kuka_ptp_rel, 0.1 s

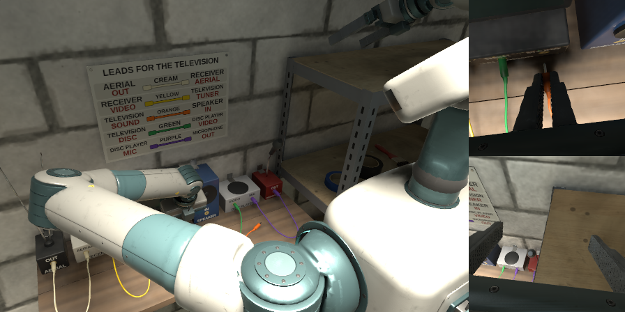R joints 3 125 33 120 105 -53 -127, 552 -330 621, 79 14 -59, 7 -99 -14, 128. L joints 89 35 -113 107 -119 64 82, 641 172 48, 32 -1 -95, -1 -100 0, 11. Torso joints 812. Base. Camera -127 425 817, 74 -43 -52, -48 -87 3

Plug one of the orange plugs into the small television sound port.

L: GRIP(0.0)
